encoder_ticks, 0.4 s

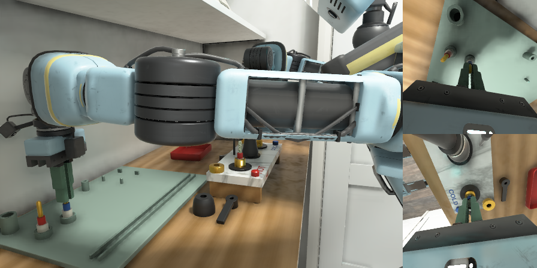R joints 135 33 -89 120 106 -92 -6, 399 -103 115, -1 -1 -100, 100 6 -1, 7. L joints 127 39 -94 56 -86 93 -146, 650 382 66, 0 1 -100, 31 -95 -1, 7. Torso joints 359. Base. Camera 179 714 287, 44 -87 -21, -89 -44 -3
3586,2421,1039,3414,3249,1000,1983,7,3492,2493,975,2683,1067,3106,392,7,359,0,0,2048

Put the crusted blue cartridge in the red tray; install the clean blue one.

3631,2418,1055,3388,3300,978,1967,0,3519,2490,945,2681,1091,3106,390,0,357,0,0,2048
